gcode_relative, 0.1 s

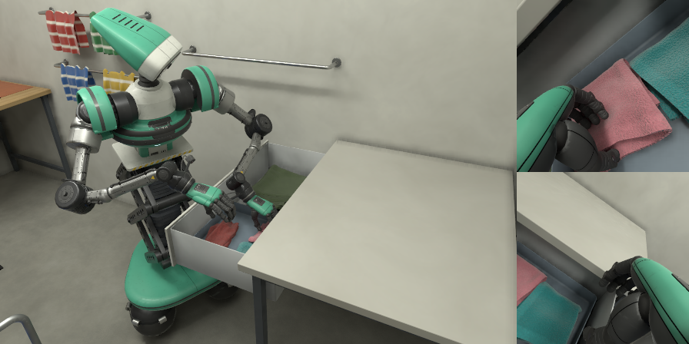R 538 7 237, 15 26 -95, 80 54 27, 60, tips 15 10 125, 21 84 126, 4 84 125, -12 85 121, -28 86 109. L 469 224 28, 14 7 -99, -89 -44 -16, 44, tips 14 -17 124, 21 -76 125, 4 -76 125, -13 -77 122, -27 -79 109. Base. Camera 1454 -457 976, -72 48 -50, 57 82 -4

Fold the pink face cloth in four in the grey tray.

T1 G91 G1 X0.0 Y0.0 Z0.0 A0.0 B0.0 C0.0 S60.0
T2 G91 G1 X0.1 Y-0.1 Z-0.6 A0.0 B0.0 C0.0 S44.3
